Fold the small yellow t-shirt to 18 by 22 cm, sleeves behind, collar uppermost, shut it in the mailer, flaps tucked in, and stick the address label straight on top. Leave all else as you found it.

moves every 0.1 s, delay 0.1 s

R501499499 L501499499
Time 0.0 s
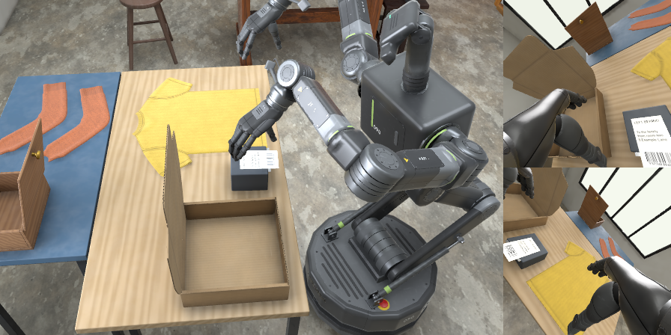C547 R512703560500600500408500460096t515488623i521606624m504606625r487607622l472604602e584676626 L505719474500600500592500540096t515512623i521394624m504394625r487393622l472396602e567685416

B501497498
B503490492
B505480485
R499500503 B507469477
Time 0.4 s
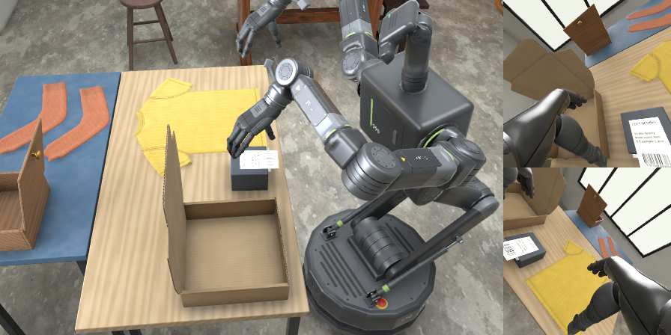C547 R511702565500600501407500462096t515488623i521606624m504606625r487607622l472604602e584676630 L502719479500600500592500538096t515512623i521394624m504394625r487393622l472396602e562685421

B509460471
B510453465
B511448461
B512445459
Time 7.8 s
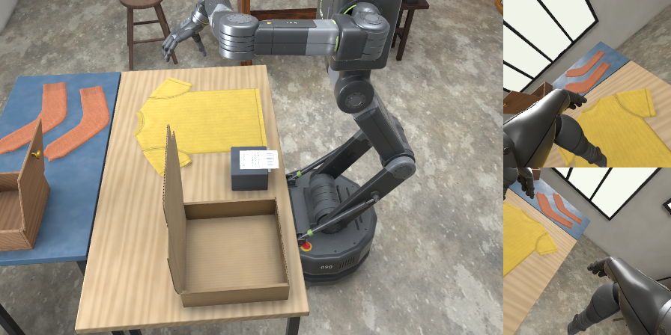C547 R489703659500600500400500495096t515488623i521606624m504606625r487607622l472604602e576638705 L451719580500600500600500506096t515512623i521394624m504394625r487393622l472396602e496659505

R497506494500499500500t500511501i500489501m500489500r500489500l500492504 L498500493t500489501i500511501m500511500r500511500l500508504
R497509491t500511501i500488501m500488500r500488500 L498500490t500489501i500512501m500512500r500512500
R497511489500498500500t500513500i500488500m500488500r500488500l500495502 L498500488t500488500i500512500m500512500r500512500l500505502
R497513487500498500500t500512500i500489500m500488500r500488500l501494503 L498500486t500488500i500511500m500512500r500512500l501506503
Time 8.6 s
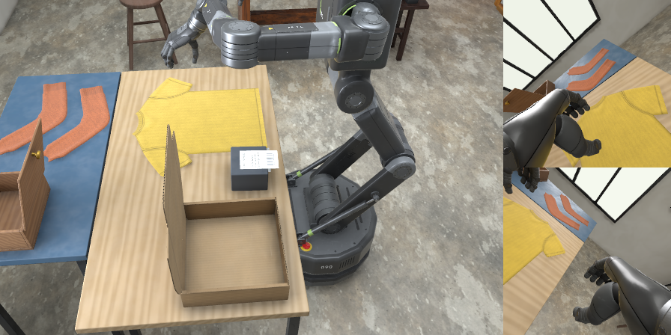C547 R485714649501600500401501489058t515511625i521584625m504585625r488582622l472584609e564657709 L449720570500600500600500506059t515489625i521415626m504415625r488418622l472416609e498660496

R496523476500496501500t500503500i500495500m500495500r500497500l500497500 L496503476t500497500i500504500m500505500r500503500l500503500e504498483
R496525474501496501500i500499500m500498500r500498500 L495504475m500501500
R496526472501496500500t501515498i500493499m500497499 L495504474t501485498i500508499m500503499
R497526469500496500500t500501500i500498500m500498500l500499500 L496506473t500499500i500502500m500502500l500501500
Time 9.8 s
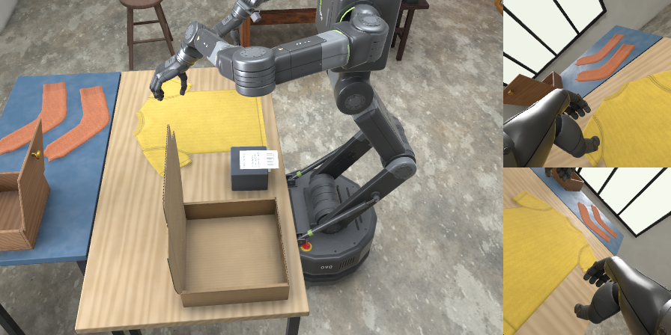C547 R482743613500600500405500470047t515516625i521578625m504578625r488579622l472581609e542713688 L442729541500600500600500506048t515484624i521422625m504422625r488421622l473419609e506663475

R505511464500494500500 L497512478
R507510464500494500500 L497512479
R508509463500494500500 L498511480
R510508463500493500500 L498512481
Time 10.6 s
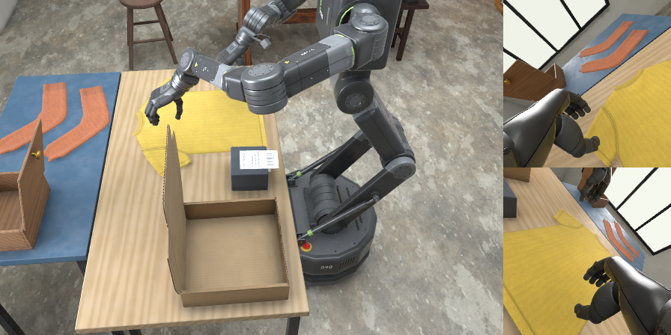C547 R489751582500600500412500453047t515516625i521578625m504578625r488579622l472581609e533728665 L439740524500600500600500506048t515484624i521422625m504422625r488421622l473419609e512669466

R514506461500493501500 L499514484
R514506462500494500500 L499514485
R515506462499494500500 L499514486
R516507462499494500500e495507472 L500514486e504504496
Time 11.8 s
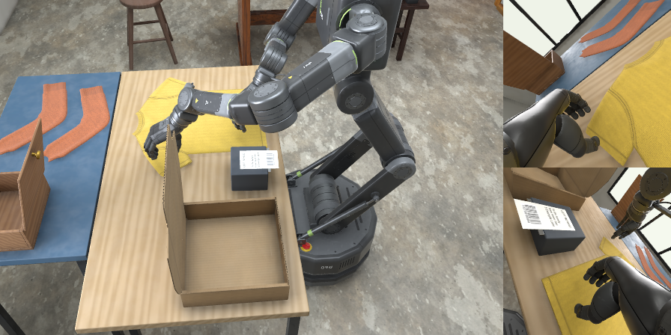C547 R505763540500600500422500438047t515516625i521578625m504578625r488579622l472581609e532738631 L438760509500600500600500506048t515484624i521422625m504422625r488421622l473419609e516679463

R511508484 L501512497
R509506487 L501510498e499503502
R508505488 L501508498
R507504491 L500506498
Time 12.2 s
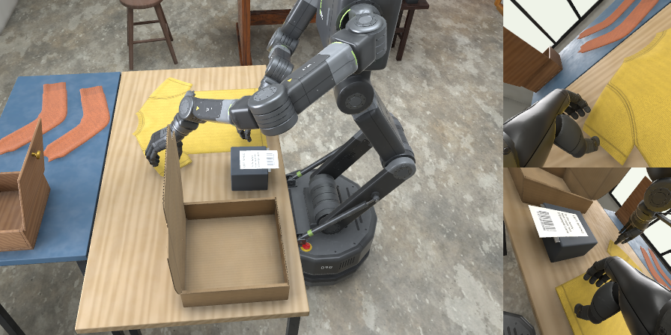C547 R508766534500600500422500438047t515516625i521578625m504578625r488579622l472581609e534739625 L438765508500600500600500506048t515484624i521422625m504422625r488421622l473419609e516680463

R506503493 L501505499
hold
hold
hold
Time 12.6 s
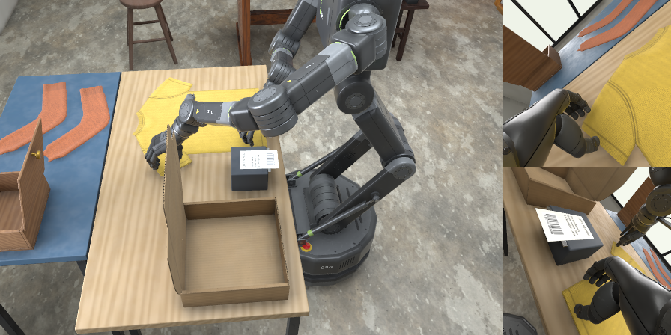C547 R510767532500600500422500438047t515516625i521578625m504578625r488579622l472581609e535739623 L438767507500600500600500506048t515484624i521422625m504422625r488421622l473419609e516681464

hold
hold
L501498501
R501499502 L501497502
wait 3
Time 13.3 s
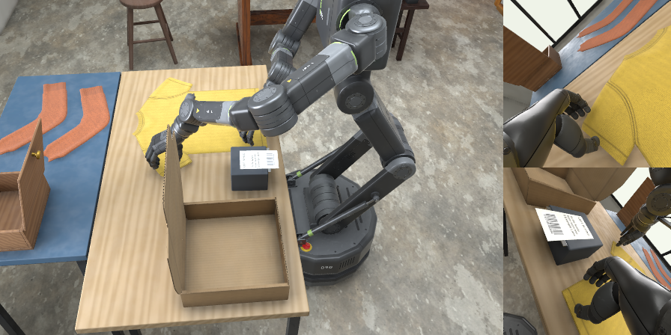C547 R510767532500600500422500438047t515516625i521578625m504578625r488579622l472581609e535739624 L438767507500600500600500506048t515484624i521422625m504422625r488421622l473419609e516681463

R500501501 L501501501
R500504501 L500505501500499500500
R500508502 L500508501
R500510502 L500510501
R499510502 L500510501
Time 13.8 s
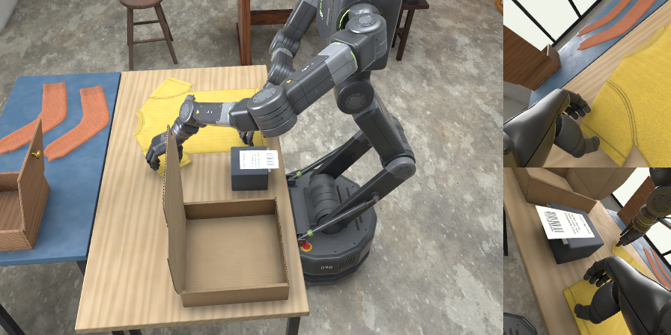C547 R509769532500600500422500438047t515516625i521578625m504578625r488579622l472581609e536740625 L438769508500600500600500507048t515484624i521422625m504422625r488421622l473419609e516683465

R499509502 L500509501500500501500
R500507502 L500507501
R500504501500499500500 L500504501
R500504501 L501504501t500500501m500499501
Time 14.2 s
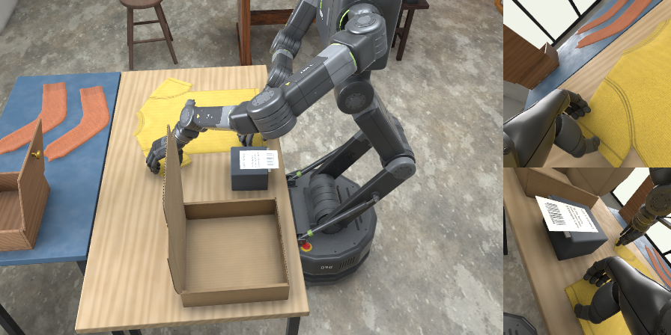C547 R509772532500600500422500438047t515516624i521578625m504578625r488579622l472581609e536740625 L438772508499600500600501507048t515485624i521423625m504422625r488421622l473419609e516685466

R500503501 Lt501500501
hold
R500502502t501499500 L501503500
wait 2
Li500498500
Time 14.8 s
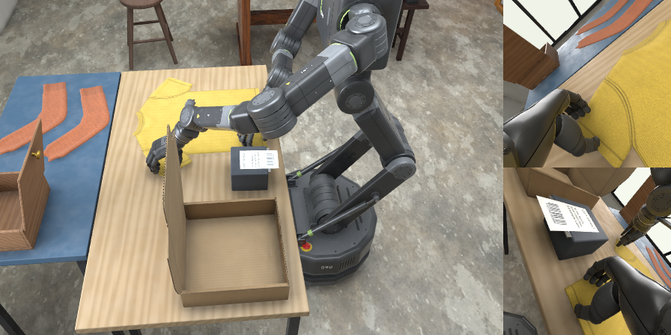C547 R509772532500600500422500437048t515515624i521578625m504578625r488579622l472581609e536740625 L438772508499600500600501507049t515485625i521422626m504421625r488421622l473419609e516685466

Li500498501
R500503501 Lm500498500
Lt502499500
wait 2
Rt500505500i500495500m500495500r500495500l500495500 Lt501495500i500506500m500504500r500505500l500505500
R500502502 Lt500495500m500505500
Ri500495500m500495500r500495500l500495500 Lt500495500i500507499m500505500r500505500l500505500
Rt500505500i500495500m500495500r500495500l500495500 Lt500495500i500507499m500505500r500505500l500505500
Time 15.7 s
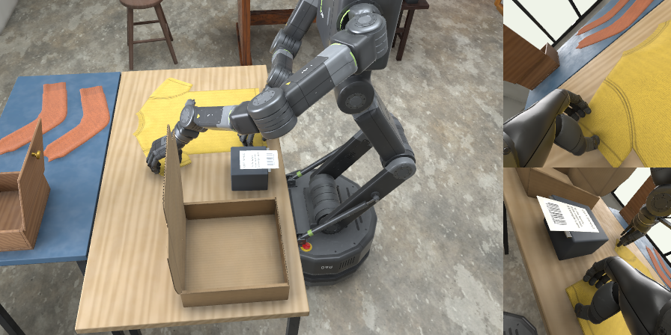C547 R509772532500600500422500437041t515517624i521573625m504574625r488574622l472576609e536740625 L438772508499600500600501507041t515482625i521427626m504426625r488426622l472424609e516685465

Ri500495500m500495500r500495500l500495500 Li500506500m500505500r500505500l500505500
Rt500505500i500495500m500495500r500495500l500495500 Lt500495500m500505500r500505500l500505500
Rt500505500i500495500m500495500r500495500l500495500 L501502500t500494500i500505500m500505500r500505500l500505500
Rt501505500i500495500m500495500r500495500l500495500 L501503500t500494500i500506500m500505500r500505500l500505500
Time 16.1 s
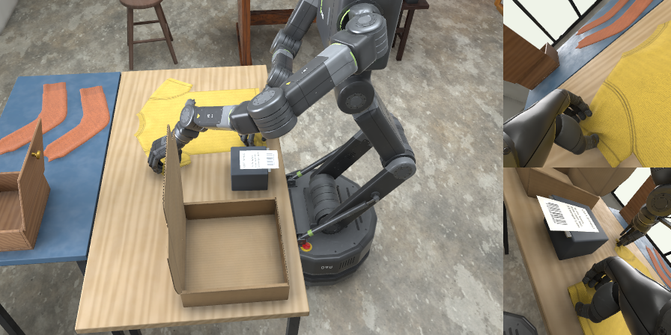C547 R509772533500600500422500437033t514519625i521567625m504568625r488568622l472569609e536740625 L438772508499600500600501507032t515479625i521432626m504432625r488432622l472430609e516685465

Rt501506500i500495500m500495500r500495500l500495500 Lt500494500i500506500m500505500r500505500l500505500
Rt500506500i500495500m500495500r500495500l500495500 Lt500493500i500506500m500505500r500505500l500505500
Rt500507500i500495500m500495500r500495500l500495500 Lt500493499i500506499m500505500r500505500l500505500
Rt500507500i500494500m500495500r500495500l500495500 Lt500492499i500506499m500505500r500505500l500505500
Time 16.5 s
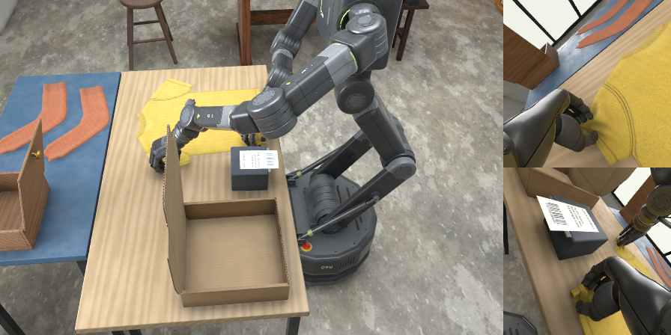C547 R509772533500600500422500437023t514523625i521561626m504563625r488562622l472563609e536740625 L438772508499600500600501507020t515474625i521440626m504438625r488438622l472437609e516685465

Rt501507500i500494500m500495500r500494500l501495500 Lt500493499i500505500m500505500r500505500l500505500
Rt501508500i500494500m500495500r500494500l501495500 Li500504500m500505500r500505500l500505500
R500502501t501508500i500493500m500494500r500494500l500495500 Lt500494500i500504500m500505500r500505500l500505500
Rt501509499i500493499m500494499r500494500l500495500 Li500505500m500505500r500505500l500505500
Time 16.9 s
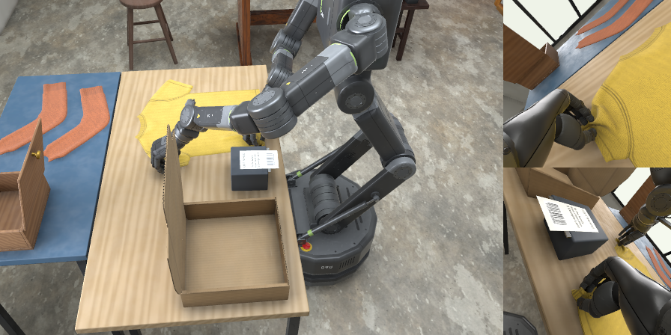C547 R509772533500600500422500437011t515530625i521555626m504557626r488554622l472557609e536740625 L438772508499600500600501507009t515469625i521446625m504444625r488445622l472443609e516685465

Rt500509499i500492498m500494499r500494500l500495500 Lt500494500i500505500m500505500r500506500l500505500
Rt500508499m500494500r500494499l500495500 Lt500493499i500505499m500505500r500506500l501505500
Rt500507500l500495500 Li500505499m500505500r500505500l501505500
Rt500502499m500495500 Lt500496499i500503499
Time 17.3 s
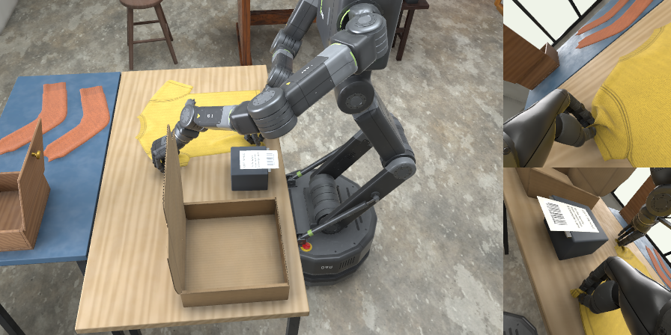C547 R509772532500600500422500437000t515536625i521550625m504550626r487547621l472550609e536740625 L438772508499600500600501507003t515467625i521450625m504449626r488451622l472450609e516685465

Rt502517494i499491496m500496497 Lt502481494i499508497m500504497
Rt504532486i498483492m501492495 Lt504467486i498516493m501507495
Rt506542478i497478489m501490494 Lt506457478i498521489m501510493
Lm501511494
Ri497477488
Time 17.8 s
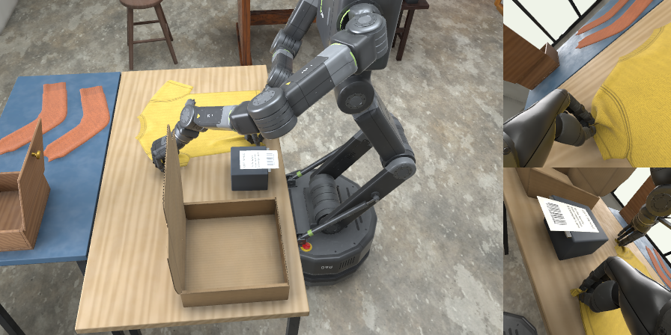C547 R509772532500600500422500437000t514539624i521550626m502548625r488547621l472549609e536740625 L438772508499600500600501507000t515464625i521451625m505450625r488453622l473451609e516685465

Ri497476488 Li498522489
R499502501
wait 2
Rt506539478m503490495
hold
R500503501
hold
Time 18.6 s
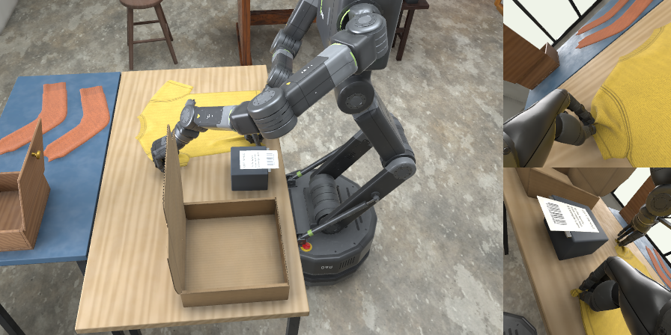C547 R509772532500600500422500437000t514540624i521550626m502548625r488547621l472549609e536740625 L438772508499600500600501507000t516464625i521450625m508450625r488453622l473451609e516685465

R500502502
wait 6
R500503501
hold
hold
R500502502
hold
hold
R500501501 L501500501
L501498501
R500499502 L500495501
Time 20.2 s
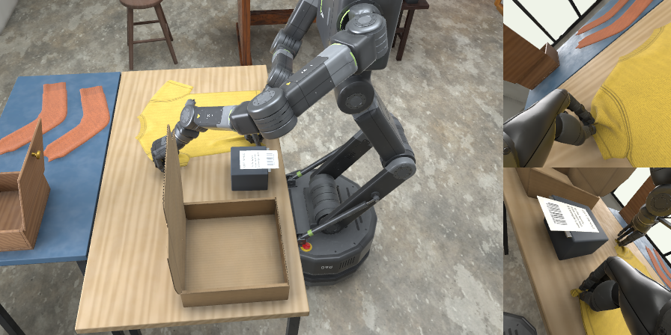C547 R509772532500600500422500437000t514540624i521550626m502548625r488547621l472549609e536740625 L438772508500600500600500507000t516464625i521450625m508450625r488453622l473451609e516685465

R500498502 L500491502
R500497502 L500487503
R501495502499500500500 L501485505499500500500
R501493503498500500500 L501484507
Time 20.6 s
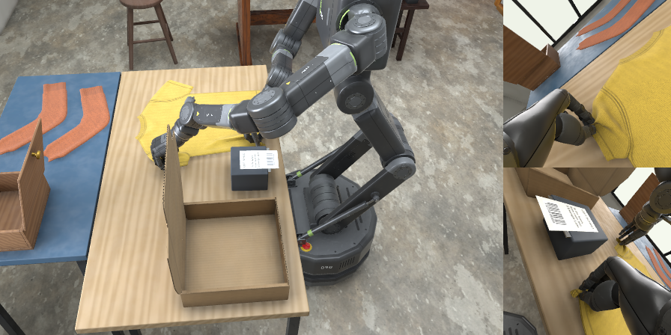C547 R509772533500600500422500437000t514540624i521550626m502548625r488547621l472549609e536740626 L438769508500600500600500507000t516464625i521450625m508450625r488453622l473451609e516683464

R501492504497500500500 L500482510498500500500
R500492506496500500500 L499480513497500500500
R500492507496500500500 L499480517497500500500
R500493508495500500500 L500481519497500499500e490488509
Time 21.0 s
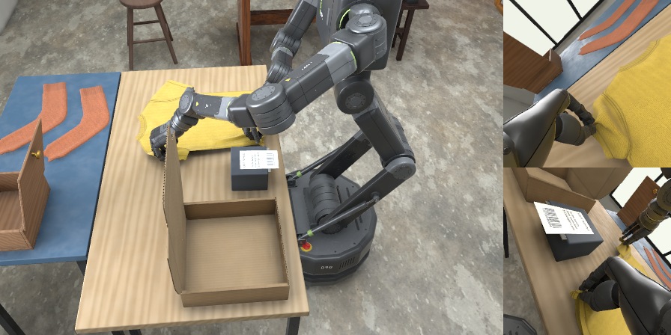C547 R509769534500600496422497437000t514540624i521550626m502548625r488547621l472549609e537740629 L437762512500600497600501507000t516464625i521450625m508450625r488453622l473451609e514680466

R501492509495500500500 L499481522497500499500
R500493510494500499500 L499483524496500500500
R500493510493500499500 L499485527495500500500
R500495511493501500500 L499487528495500500500
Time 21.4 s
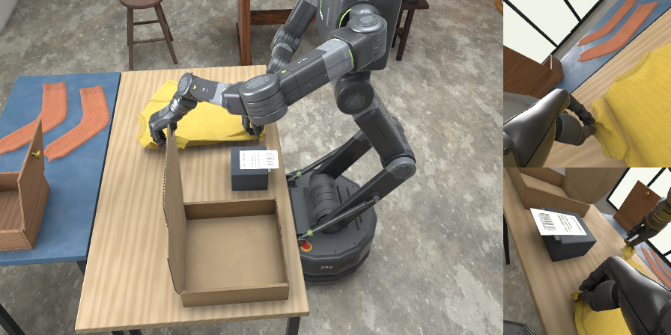C547 R508766537501599488422493438000t514540624i521550625m502548625r488547621l472549609e538741635 L437755521500600492600500507000t516464625i521450625m508450625r488453622l473451609e509677472

R500495512492501500500 L498488530495500499500
R500495512492500499500 L499491531494500499500
R500495512492500499500 L499493529495500500500e486496527
R500497508495500500500 L499496518497500500500
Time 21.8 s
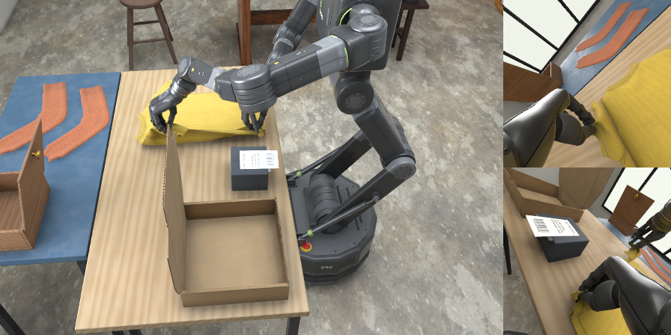C547 R508764541502597477422487439000t514540624i521550625m502548625r488547621l472549609e541740644 L436751533501599485600500507000t516464625i521450625m508450625r488453622l473451609e503675482

L500498507
hold
hold
hold
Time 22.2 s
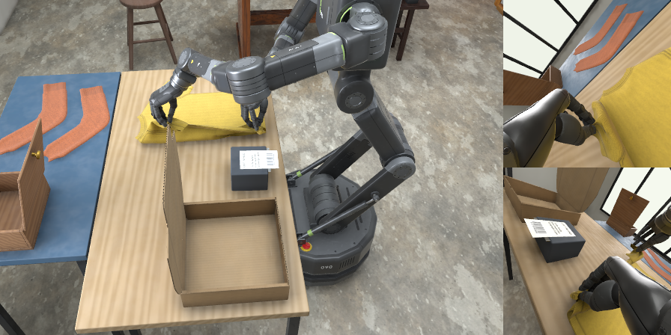C547 R508764542501597474422485439000t514540624i521550625m502548625r488547621l472549609e541740645 L436750536501599483600500507000t516464625i521450625m508450625r488453622l473451609e502675484

hold
R500499505497500500500 L500498513498500500500
R500498510494500500500 L499499525496500500500
R500498513492500499500 L499501532494500500500
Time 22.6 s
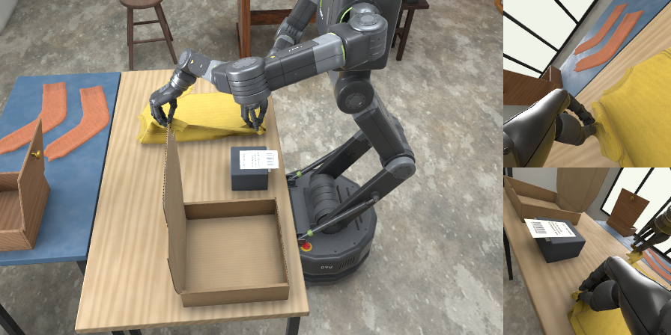C547 R508764543501596472422484440000t514540624i521550625m502548625r488547621l472549609e543739649 L436750538501598481600500507000t516464625i521450625m508450625r488453622l473451609e501676488

R500498513491500499500 L499503531494500500500
R500500511492500500500 L499505529495500500500
R501501509493500500500 L499508527495500500500e494505533
R501502508494500500500 L499510524496500500500e495506533
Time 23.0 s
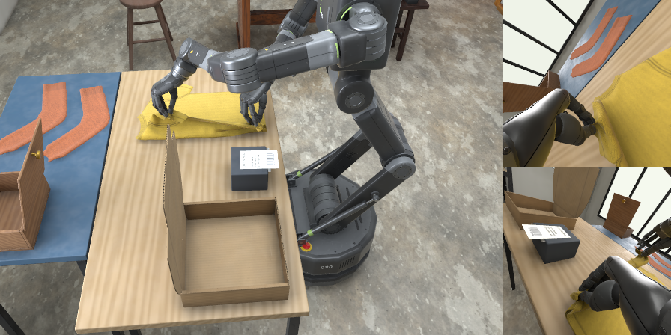C547 R508764548502592461422477442000t514540624i521550625m502548625r488547621l472549609e546738657 L435752550502597474600500507000t516464625i521450625m508450625r488453622l473451609e497678502

R500503508494500500500 L499511522496500500500
R500503508494500500500 L499513519497500500500
R501504507495500499500 L500515517497500500500
R501504505497500499500 L500516513498500501500
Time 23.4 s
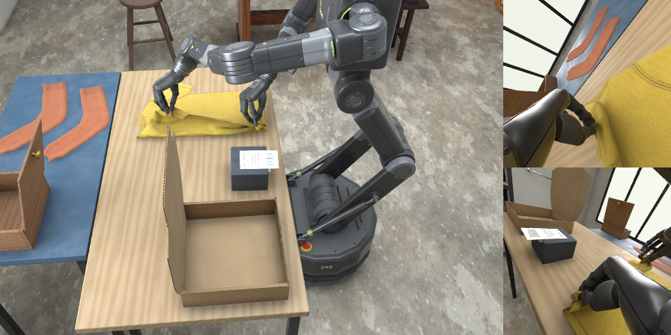C547 R508765551502589454422473444000t514540624i521550625m502548625r488547621l472549609e549736662 L434758559502595469600500507000t516464625i521450625m508450625r488453622l473451609e497682514

R500504503497500500500 L500515510498500501500
R500504502 L500513506e504516511
R501504501 L501512504e504516508
R501503500499500500500 L501511502e504514505
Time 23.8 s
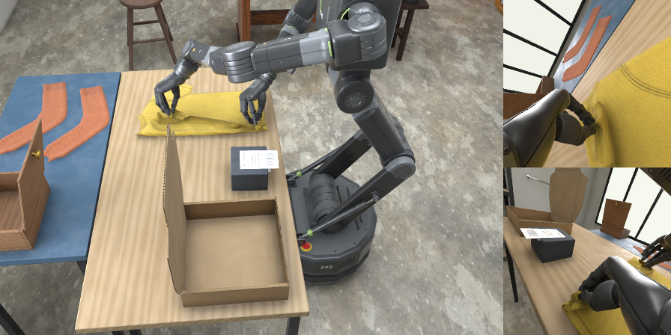C547 R508767552503587451422471445000t514540624i521550625m502548625r488547621l472549609e551736664 L434764563502594466600500507000t516464625i521450625m508450625r488453622l473451609e499688520

R501502500 L501509501e503511504
R501502500 L501507500500500500500e503511503
L501505500e503509502
Le502506501
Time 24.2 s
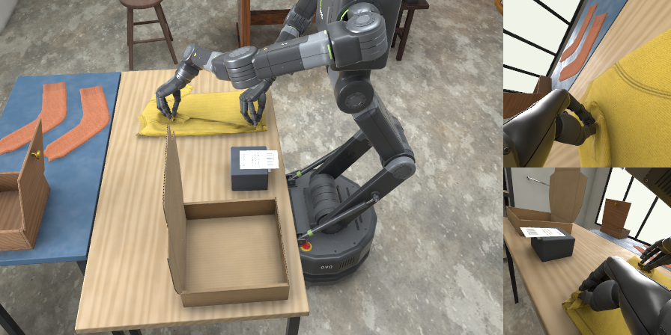C547 R508768553503587450421471445000t514540624i521550625m502548625r488547621l472549609e551736664 L434768564502594466600500507000t516464625i521450625m508450625r488453622l473451609e500693521

R501500499
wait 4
L500499499
R501499498 L500499498
hold
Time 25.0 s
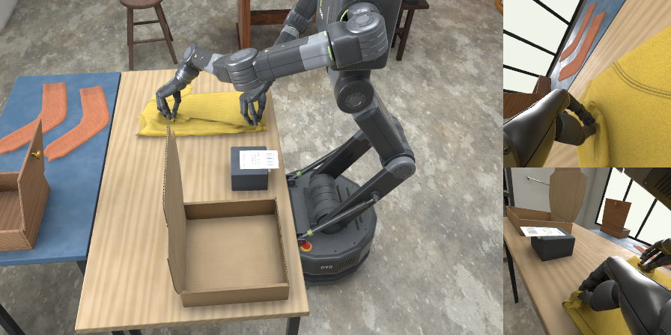C547 R508768553503587450421471445000t514540624i521550625m502548625r488547621l472549609e551736664 L434769564502594466600500507000t516464625i521450625m508450625r488453622l473451609e500693521

R501500498
hold
hold
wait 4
R501498499 L501496498499500500500
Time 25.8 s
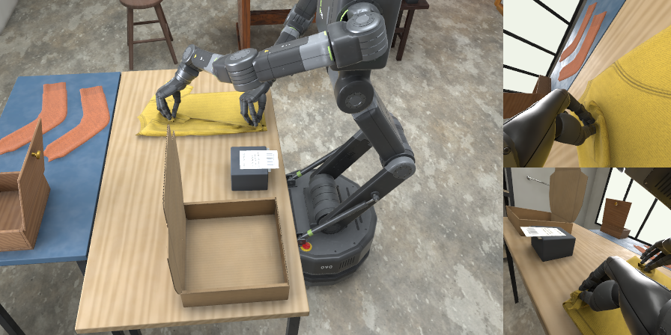C547 R508768552503587450421471445000t514540624i521550625m502548625r488547621l472549609e551736664 L434769563502594466600500507000t516464625i521450625m508450625r488453622l473451609e500693520

R501497498 L501492496e499501496
R501496498499500500500 L501488494498500500500e500502493
R501496497498500500500 L502487492497500500500
R501497497497500500500 L502486491496500500500
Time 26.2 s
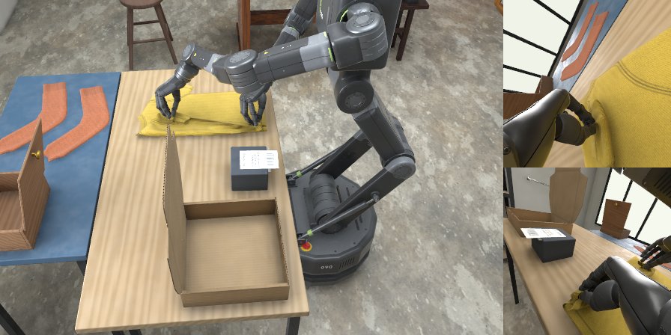C547 R508767552503586449421471445000t514540624i521550625m502548625r488547621l472549609e551736664 L434765562502593464600500507000t516464625i521450625m508450625r488453622l473451609e500693519

R501498496 L502488491496500500500
R501498496498500500500 L501491490496500499500
R501498496498500500500 L502494489496500499500
R501499496497500500500 L502497488496500500500
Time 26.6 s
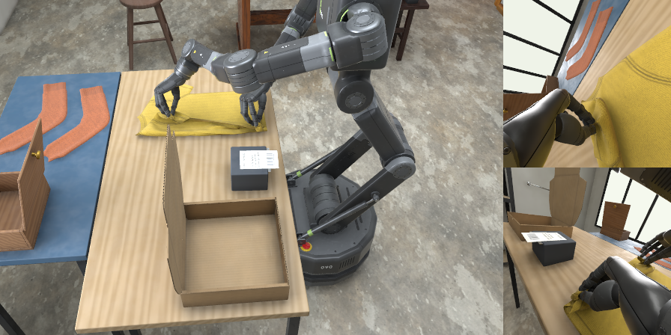C547 R508767550503584446421469447000t514540624i521549625m502548625r488547621l472549609e552737663 L435761557503591458600500507000t516464625i521450625m508450625r488453622l473451609e499691516

R501500495497500500500 L501500489495500500500
R501501495497500500500 L501502488495500499500
R501502496497500500500 L502503489495500499500
R501502497 L502504491496500500500
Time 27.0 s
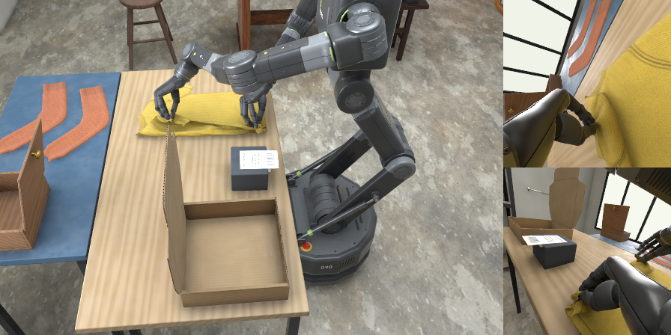C547 R508767548503582443421467448000t514540624i521549625m502548625r488547621l472549609e553738662 L435762552503588452600500507000t516464625i521450625m508450625r488453622l473451609e499691515

R502501497498500500500 L501503494
L501502496499500500500
hold
hold
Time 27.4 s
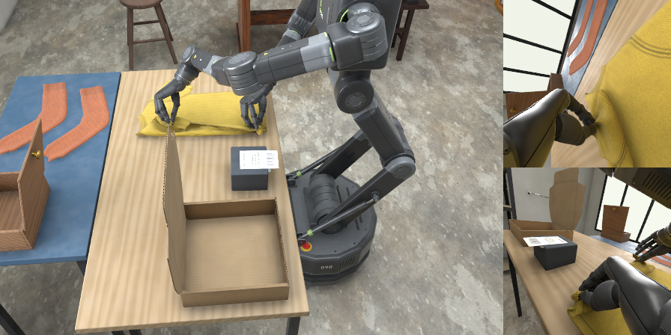C547 R508767548503581441421466449000t514540624i521549625m502548625r488547621l472549609e554738662 L435763551503587450600500507000t516464625i521450625m508450625r488453622l473451609e500692515

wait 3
R500498499 L501496499
R500497498 L501493498
R501496497 L501489497
R501495497 L501487496
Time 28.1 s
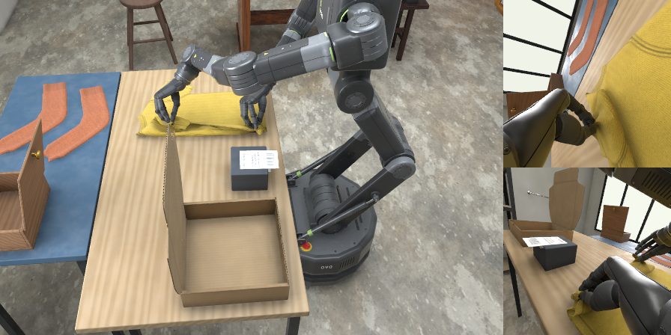C547 R508767547503581441421466449000t514540624i521549625m502548625r488547621l472549609e553738661 L435762550503587450600500507000t516464625i521450625m508450625r488453622l473451609e499691513

R501494496 L501485494
R501494495e495500497 L501485492
R501495494 L501486490
R501495494 L501487490
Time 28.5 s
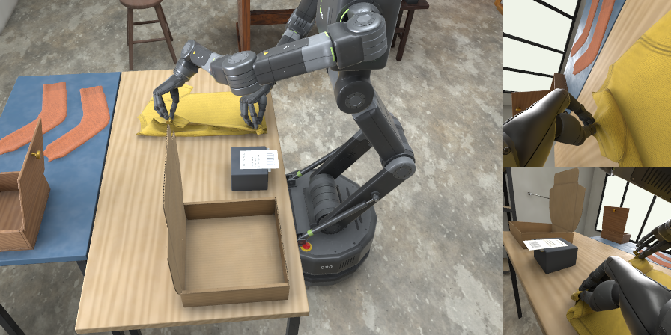C547 R508765546503581441421466448000t514540624i521549625m502548625r488547621l472549609e552738660 L435756548503587450600500506000t516464625i521450625m508450625r488453622l473451609e499688509

R501495494 L501488488e499490487
R501495494 L502490488
R501496493 L502491486
R501497492 L502491484
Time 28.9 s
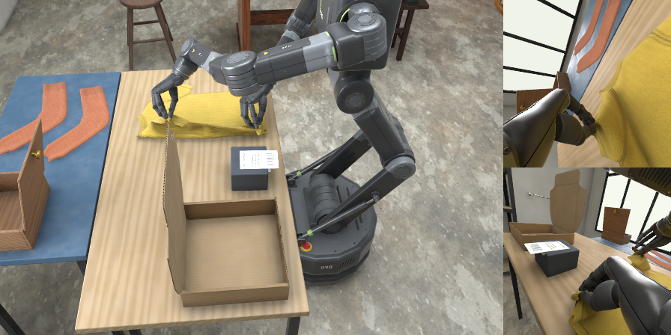C547 R508764544503581441421466448000t514540624i521549625m502548625r488547621l472549609e551739659 L435752544503587450600500507000t516464625i521450625m508450625r488453622l473451609e498685505

R501498492 L502493482
R502498493 L502495484
R502498494 L502496488
L501497491
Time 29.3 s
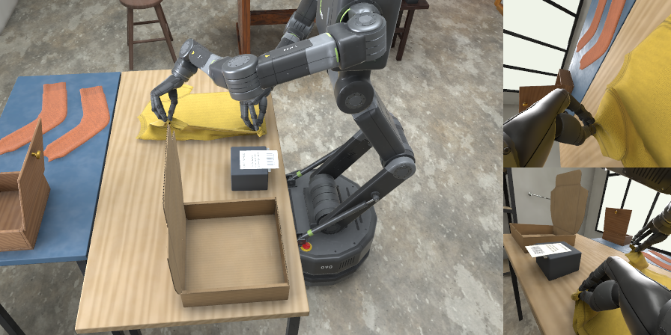C547 R508763540503581441421466448000t514540624i521549625m502548625r488547621l472549609e551740655 L436750537503587450600500507000t516464625i521450625m508450625r488453622l473451609e499683497

R501499498 L501498496
hold
hold
hold
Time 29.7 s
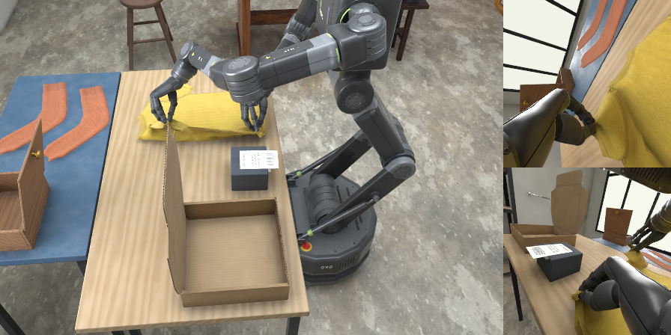C547 R508763539503581441421466448000t514540624i521549625m502548625r488547621l472549609e551740655 L436749535503587450600500507000t516464625i521450625m508450625r488453622l473451609e500683496

hold
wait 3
R500499501 L501500502
R500499502 L500501505499500500500
R500500503 L499502507497500500500
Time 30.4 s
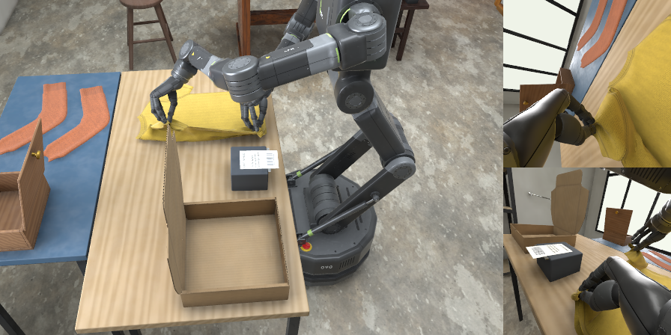C547 R508763540503581441421466448000t514540624i521549625m502548625r488547621l472549609e551740655 L436750536503586450600500507000t516464625i521450625m508450625r488453622l473451609e499684498

R500501503 L498504509497500500500
R499501504 L497506511496500500500
R499501505 L497507513496500500500
R499501505 L497507513495500500500
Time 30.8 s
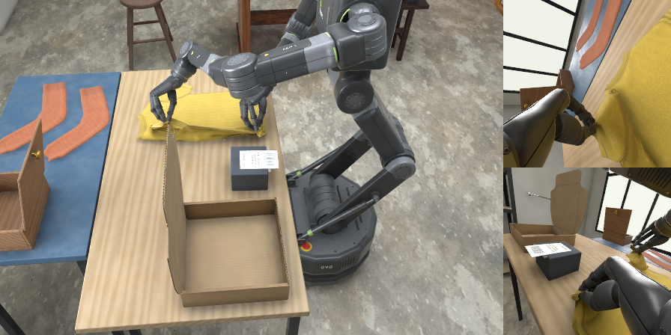C547 R508763541503581441421466448000t514540624i521549625m502548625r488547621l472549609e551740656 L435752539503584446600500507000t516464625i521450625m508450625r488453622l473451609e499685503

R500502504 L497508512495500500500
R500502503 L497509511496500500500
R499502503 L498509511496500500500
R499503503 L497509510496501500500
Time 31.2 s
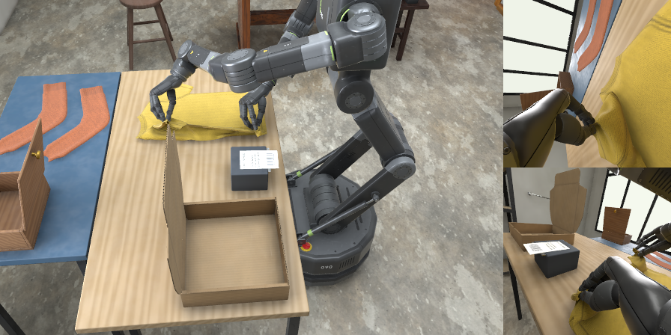C547 R507764543503581441421466449000t514540624i521549625m502548625r488547621l472549609e551739658 L433755544504580441600500507000t516464625i521450625m508450625r488453622l473451609e498688512

R499503504499500500500 L497510510496501500500
R500503504498500500500 L498511509497500501500e505513520
R500503503 L499511509497500501500e506516520
R500503502499500500500 L499510507497500500500e507515519
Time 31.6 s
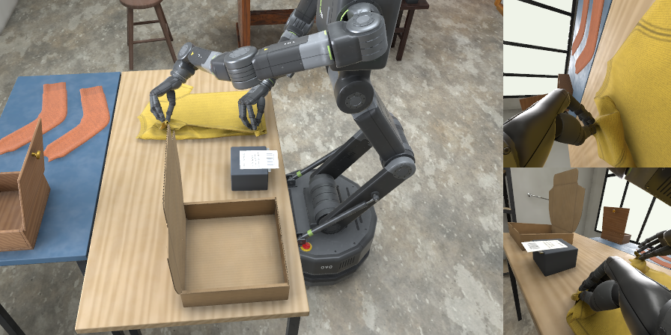C547 R507766545503580440421465449000t514540624i521549625m502548625r488547621l472549609e552738660 L432761549504577436600501507000t516464625i521450625m508450625r488453622l473451609e500693523

R500503501499500500500 L499509505497500500500e507512517
R500502501 L499507504e506509513
R501501500499500500500 L500505503499500500500e504507509
R501500500 Le502504504
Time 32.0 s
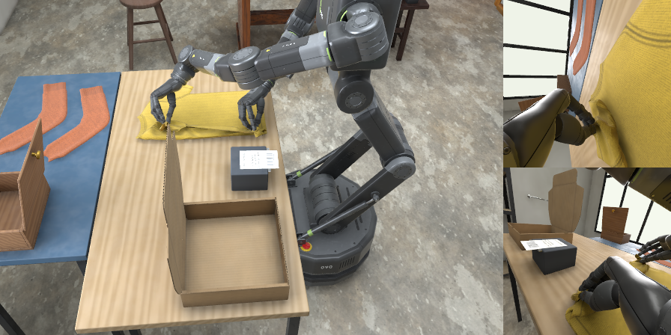C547 R506767545503579439421464450000t514540624i521549625m502548625r488547621l472549609e552738660 L431764551504575434600500507000t516464625i521450625m508450625r488453622l473451609e503698529

hold
hold
hold
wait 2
R501499503 L501500500
